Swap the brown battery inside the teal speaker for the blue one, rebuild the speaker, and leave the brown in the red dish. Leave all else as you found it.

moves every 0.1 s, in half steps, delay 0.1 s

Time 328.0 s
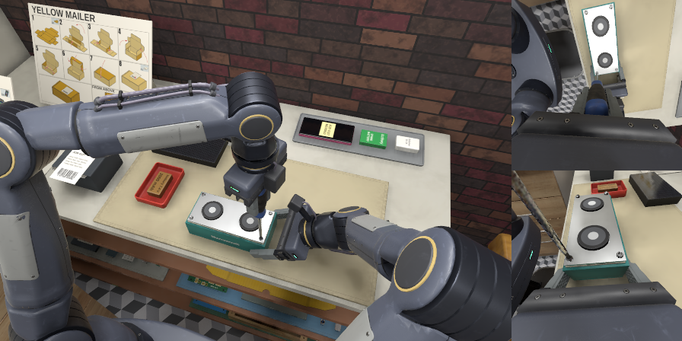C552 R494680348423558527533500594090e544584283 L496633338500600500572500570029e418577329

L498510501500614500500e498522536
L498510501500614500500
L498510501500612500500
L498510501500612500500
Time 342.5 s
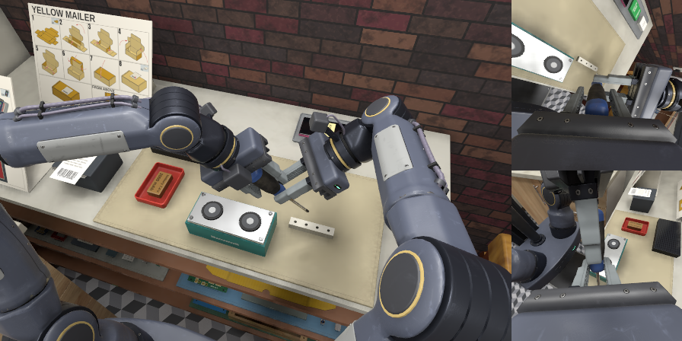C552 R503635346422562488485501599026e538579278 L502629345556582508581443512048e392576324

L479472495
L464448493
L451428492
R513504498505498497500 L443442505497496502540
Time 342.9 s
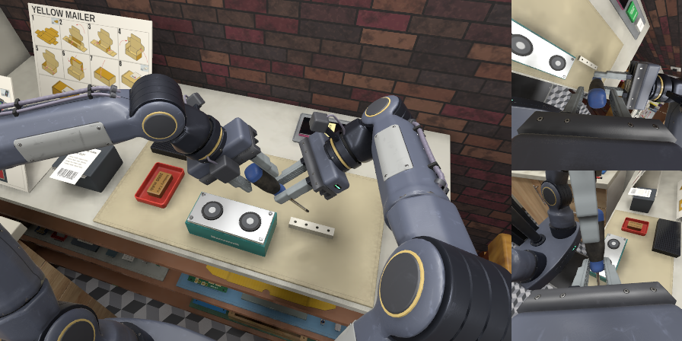C552 R503635346422562488485501599026e538579278 L496621344556582508581443512048e389575320

R537512501512492489500 L441478534488486508540
R560518502518486483500 L446516559485478513540
R571522504520484479500 L452542572481474515540
R574524502521482478500 L452552575481472515540e503516547
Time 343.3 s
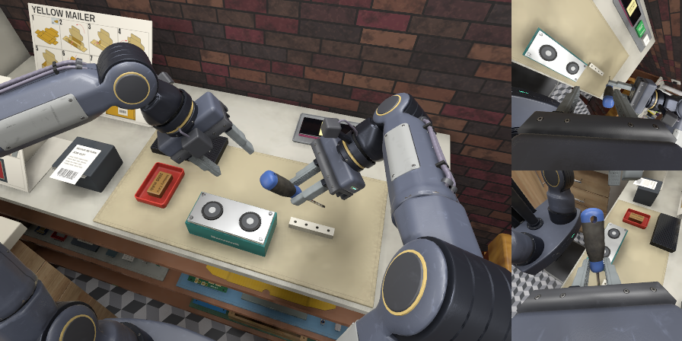C552 R515638347431571489476491597026e539579278 L483620355548587507583452530078e385574316

R576524501521480478500 L451554577482470517532
R579524502519480478500 L451554577484470516500
R577524503519478478500 L453554576487470516500
R577522503519478478500 L453554576487470516500
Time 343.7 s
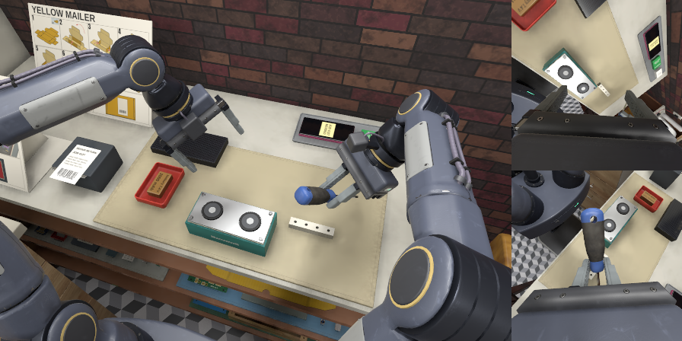C552 R532644347445583491459482589026e541581279 L473632373536593505578467553110e386579326

R577522503517478476500 L454554578487468516500
R577522503516478477500 L452554579490468517500
R577522503513476477500 L453552576491468518500
R580522503513476477500 L453552576491468518500
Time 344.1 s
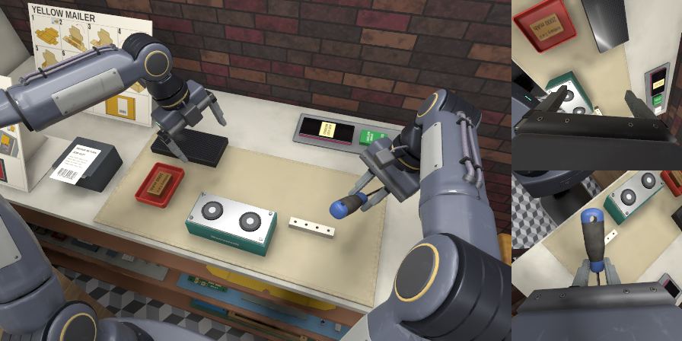C552 R547649348459591494443480580026e543582279 L464642388524597503568480571110e389583334

R577522503513476477500 L453552576492468517500
R579522502512476475500 L451552577494468516500
R578520504510474476500 L453552576495468518500
R576520504509474477500 L457554571495468518500
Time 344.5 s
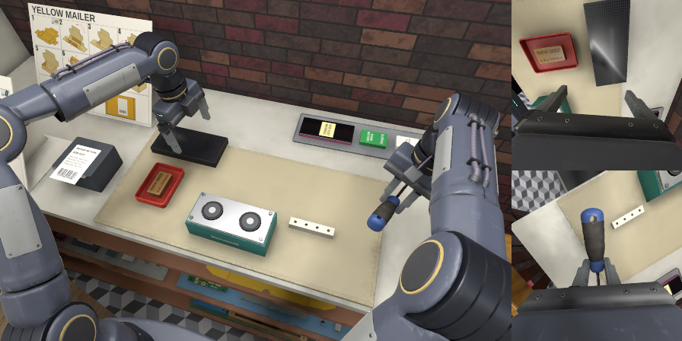C552 R567655350480598496424487564026e546585282 L452656408509600501547495588110e396592347

R577522503507476475500 L460558566497472514500
R572532502506478477500 L468556549500480510500
R564550502505478479500 L482552527500488507500
R546564500504484485500 L494536509
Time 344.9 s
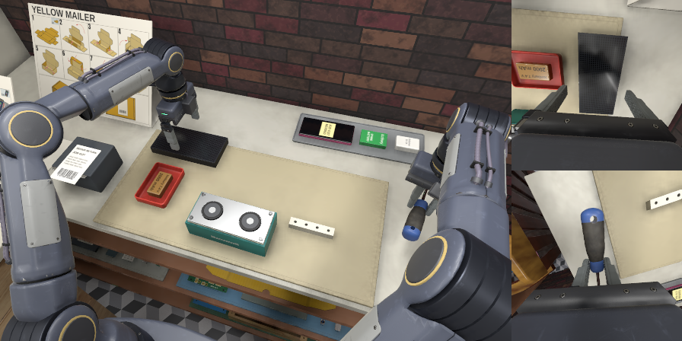C552 R582661350495600498414497550026e548587283 L446667418501600500533500594110e400599354

R523576499
R506574498501498497500e519524514
R499564498
R499548498
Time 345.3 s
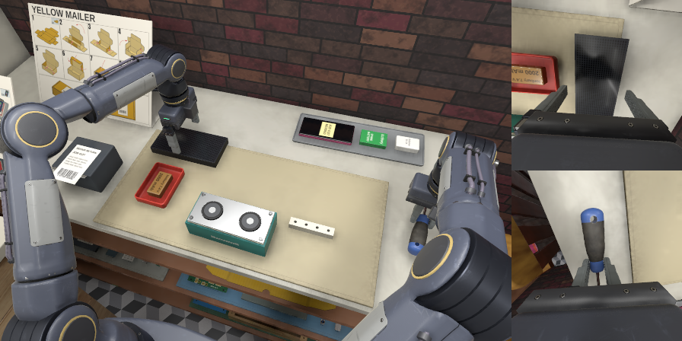C552 R586679351500600499411500545026e552592286 L446671419500600500533500595110e401601355

R497534499
R498522497500500500529
hold
hold
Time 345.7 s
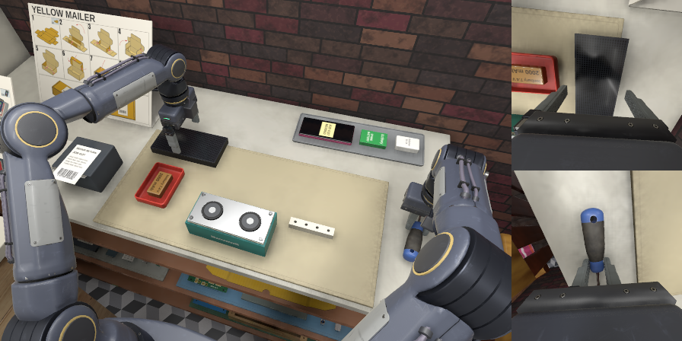C552 R586683351500600500411501545026e553593287 L446670419500600500533500595110e401601355

hold
R499500498
hold
R499486498
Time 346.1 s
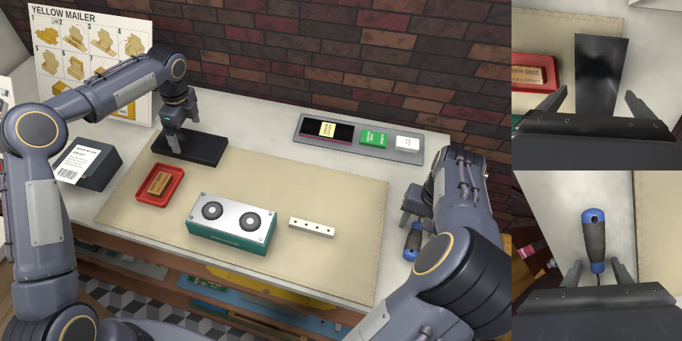C552 R586684351500600499411500545055e553593287 L446670419500600500533500595110e401601355

R499466498
R500444500
R500426500
R497424499
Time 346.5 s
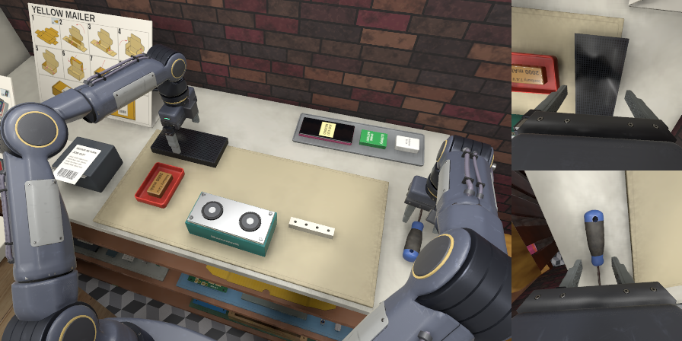C552 R586673351500600499411501545055e551590285 L446670419500600500533500595110e401601355

R497436499
R499460498
hold
R499496498
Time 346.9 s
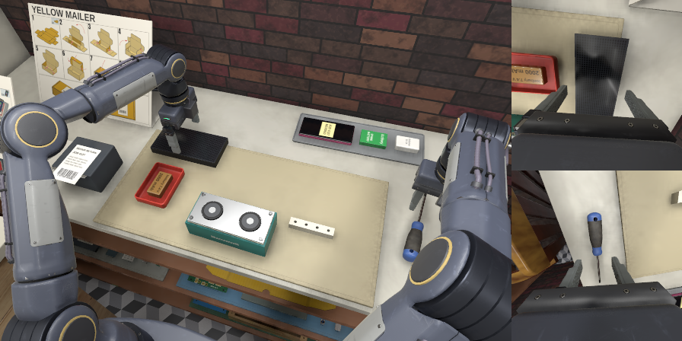C552 R586664351500600499411500545055e549588283 L446670419500600500533500595110e401601355

hold
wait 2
L499514498
L502530499
L502536499
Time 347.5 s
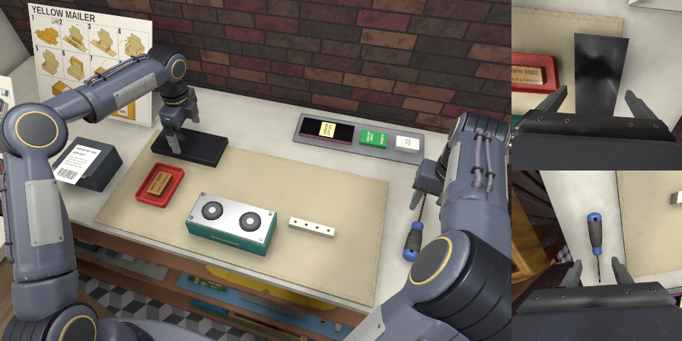C552 R586664351500600499411500545055e549588283 L446673419500600500533500595110e401602356

L499534498
L499532498
L499526498
L499516498
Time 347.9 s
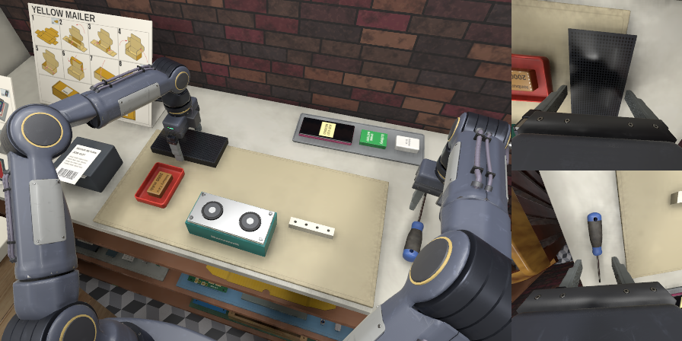C552 R586664351500600499411500545055e549588283 L446680419500600500533500595110e401603357

hold
hold
L499498498500498500460
L499498498500498500460
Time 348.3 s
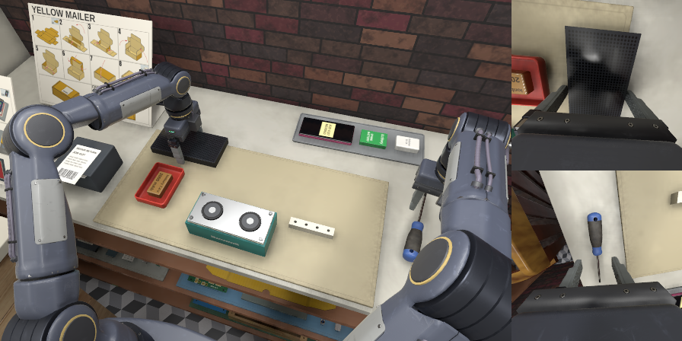C552 R586664351500600499411500545055e549588283 L446682419500600500532500595110e401604357

L499498498500500500460
hold
hold
L499498498500500500460
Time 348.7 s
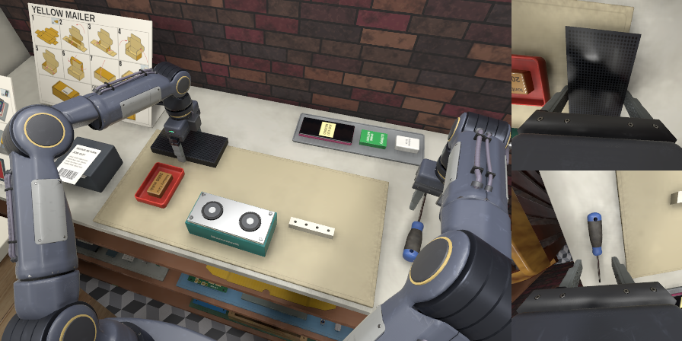C552 R586664351500600499411500545055e549588283 L446682419500600500532500595096e401604357

L499498498500500500490
L499498498500500500490
L499498498500500500490
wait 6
L502498499
hold
hold
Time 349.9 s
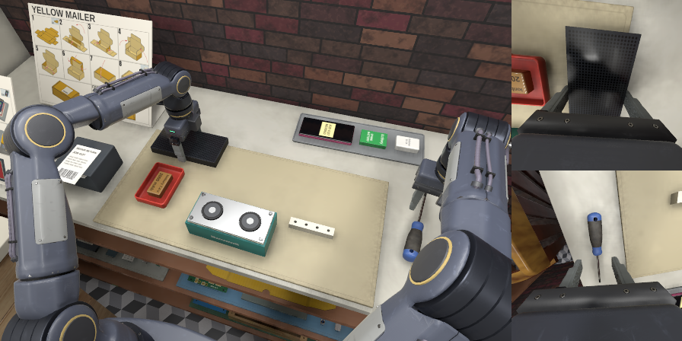C552 R586664351500600499411500545055e549588283 L446682419500600500532500595096e401604358

hold
L499478498e497500499
L498454497e497492495
L499428496
L506416488
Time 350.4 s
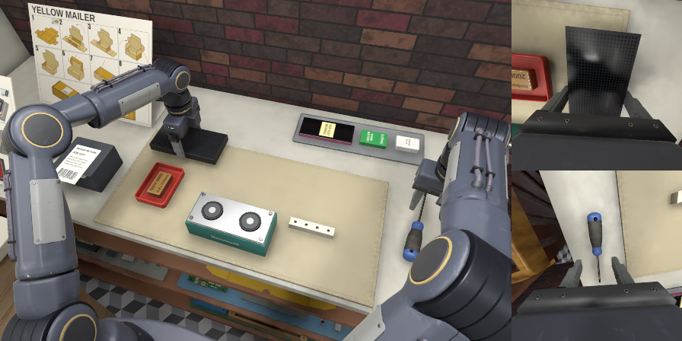C552 R586664351500600499411500545055e549588283 L446677419500600500532500595096e400603357

L524430464
L542456437
L550478422
L556492415
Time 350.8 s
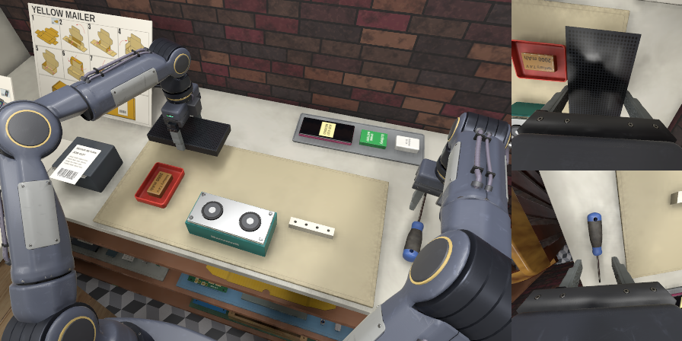C552 R586664351500600499411500545055e549588283 L451663412500600500532500595096e401596351

L556498415
L556498413
L556498415
L556498415
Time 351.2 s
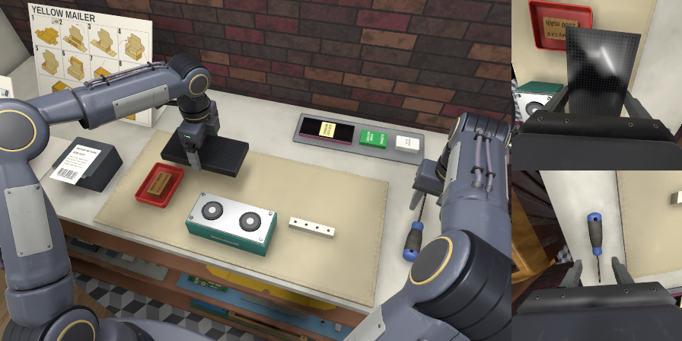C552 R586664351500600499411500545055e549588283 L465662391500600500532500595096e404588344

L556498413500502500500
L554496417e520492491
L554496417
L552498420
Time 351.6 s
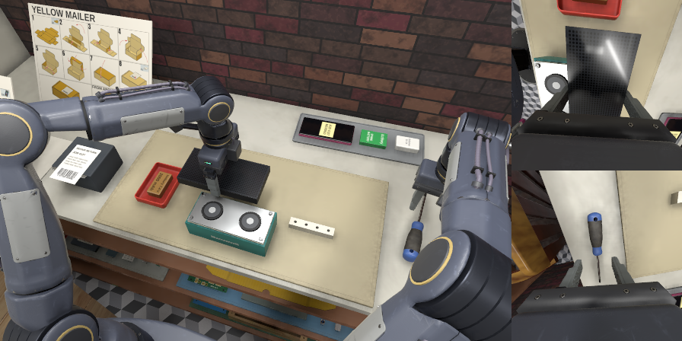C552 R586664351500600499411500545055e550588283 L478662372499600500533500594096e409585341

L544498433
L534498447
L517498471
hold
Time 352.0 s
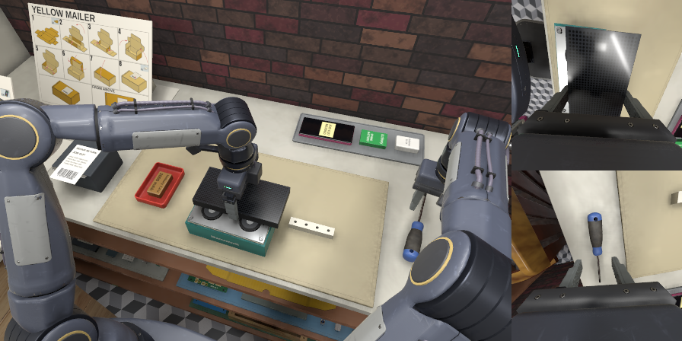C552 R586664351500600499411500545055e549588283 L486662360499600500533500594096e413584339

hold
hold
hold
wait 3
L483504485
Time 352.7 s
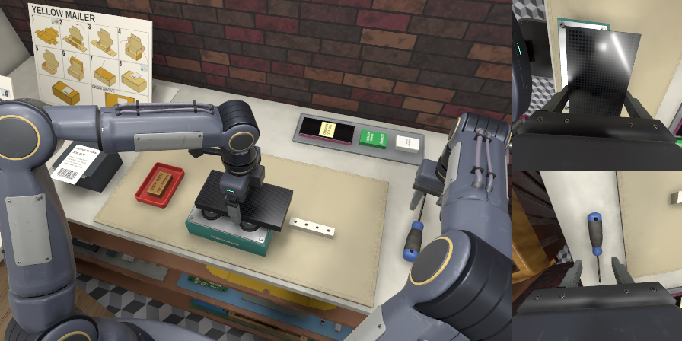C552 R586664351500600499411500545055e549588283 L487662359499600500533500594096e414584339

L467508474499502498500
L461512471
L463518474
L477522484
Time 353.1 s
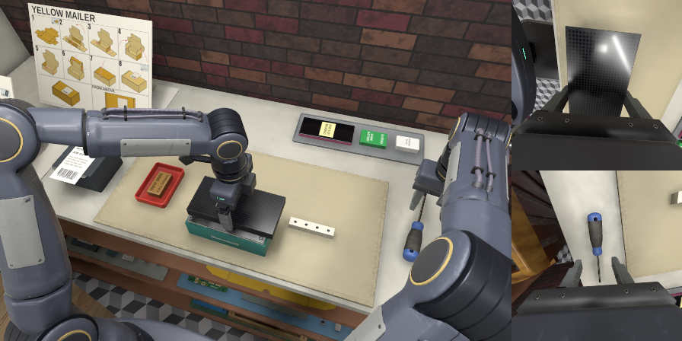C552 R586664351500600499411500545055e549588283 L482664355500600500534500594096e409582337

L491524494
L499524498
L500516500
L499508498
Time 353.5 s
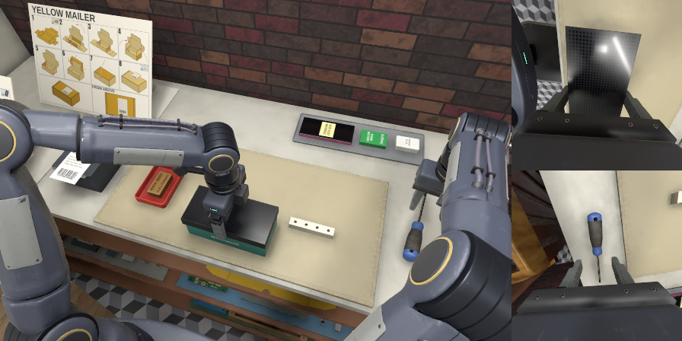C552 R586664351500600499411500545055e550588283 L479669353500600499534501594096e408582337

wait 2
L498506497
L498512497
L498516497
L497520499
L497524499
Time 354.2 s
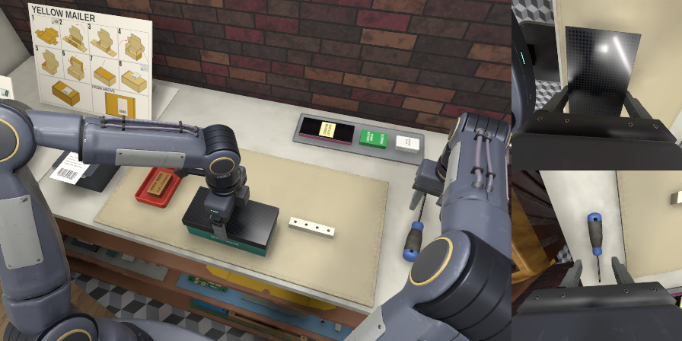C552 R586664351500600499411500545055e550588284 L479670353500600500534500594096e408582337

L499526498
L499528498
hold
L499522498
L498514497
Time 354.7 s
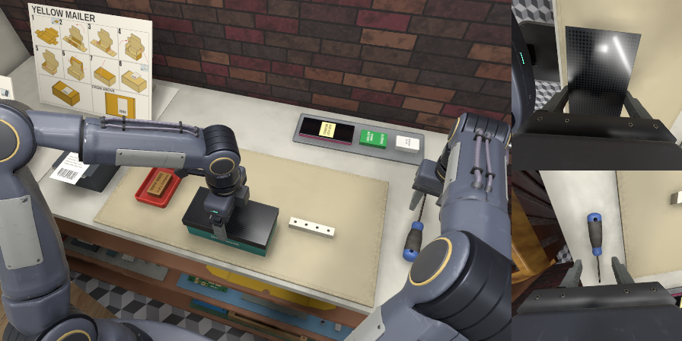C552 R586664351500600499411500545055e550589284 L479670353500600500534500594096e408582337

L498506497
L498498497
L499494498
L499488498
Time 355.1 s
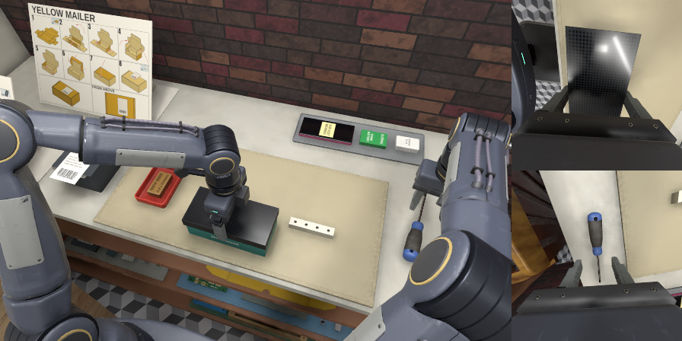C552 R586664351500600499411500545055e550589284 L479670353500600500534500594096e408582337

hold
hold
hold
hold
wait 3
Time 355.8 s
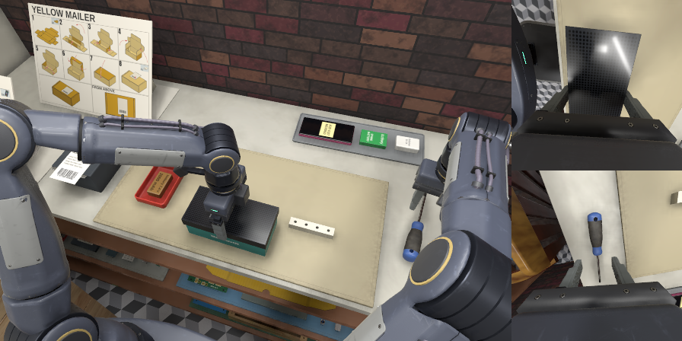C552 R586664351500600499411500545055e549588283 L479669353500600499534501594096e408582336

L499498498
L499502498
L497504499
L497502499500500500514
L496502498
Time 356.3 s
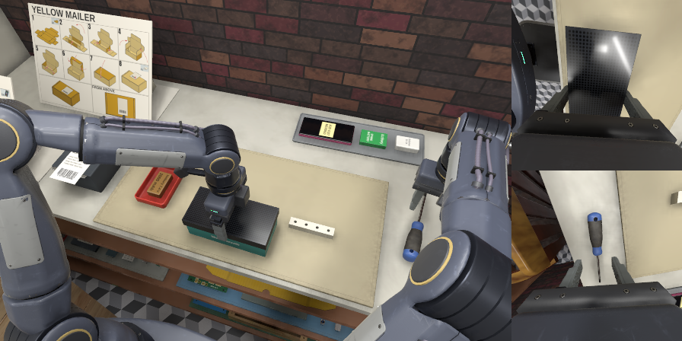C552 R586664351500600499411500545055e549588283 L479670353500600500534500594096e408582337

hold
hold
hold
L499500498
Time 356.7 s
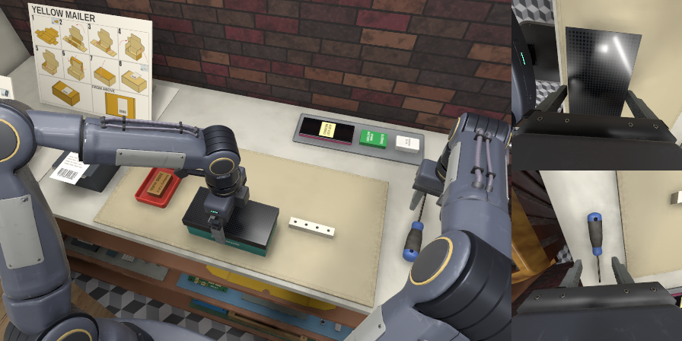C552 R586664351500600499411500545055e550588283 L479670353500600500534500594110e408582337

L499496498
L499484498
L499468498
L496456498
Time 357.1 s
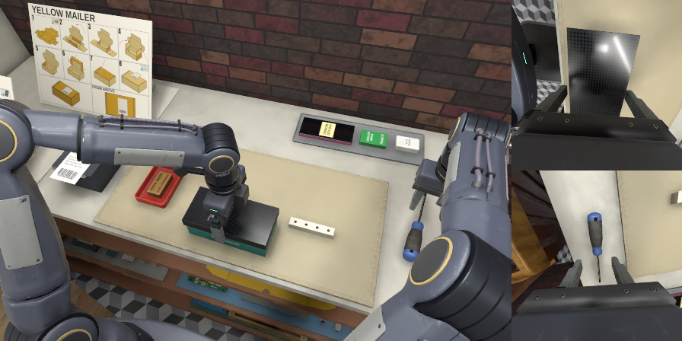C552 R586664351500600499411500545055e549588283 L479668353500600499534501594110e408582336

L493446493
L483440482
L474436477
L468434471
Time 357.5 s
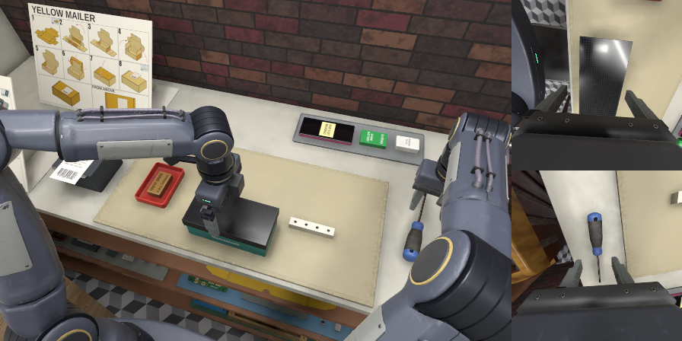C552 R586664351500600499411500545055e550588283 L476654350500600500534500594110e402577329

L468440471
L473452475
L480466482
L489482491
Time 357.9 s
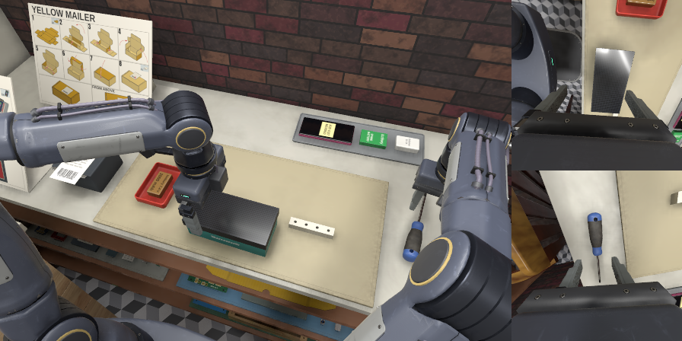C552 R586664351500600499411500545055e550588284 L470644345500600500534500594110e396574321

hold
hold
hold
hold
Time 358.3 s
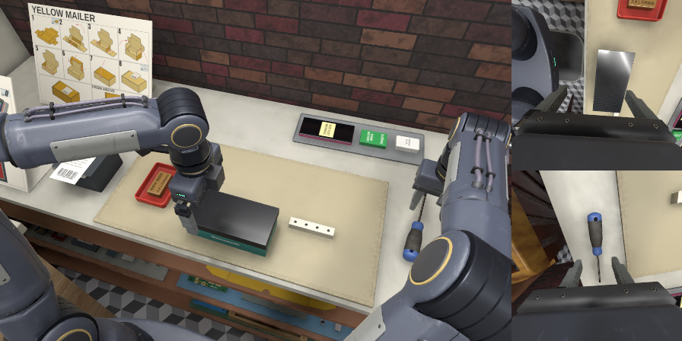C552 R586664351500600499411500545055e550588284 L470643345500600499534501594110e396574321

hold
hold
hold
hold
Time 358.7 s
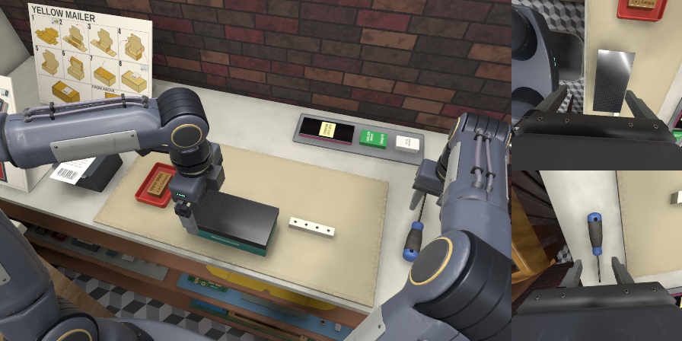C552 R586664351500600499411500545055e550588284 L470643345500600499534501594110e396574321

done
